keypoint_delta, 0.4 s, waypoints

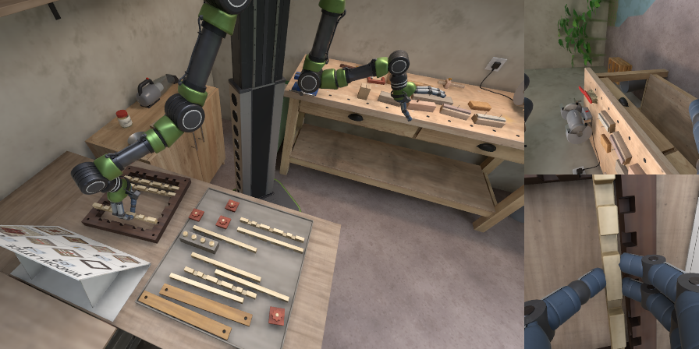R -463 803 499, 4 98 -18, -23 -16 -96, 7, tips 0 -11 144, 12 13 146, -12 13 146. L 710 564 903, 87 42 -27, -40 91 13, 126, tips 0 75 145, 12 -74 147, -12 -74 147. Base. Camera 882, 3 75 66, 100 -4 0

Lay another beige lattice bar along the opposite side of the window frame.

R490519508502500497505503511t500525486i500476488m500475487 L500500500500500500500500500i500500500m500500500 B500500500
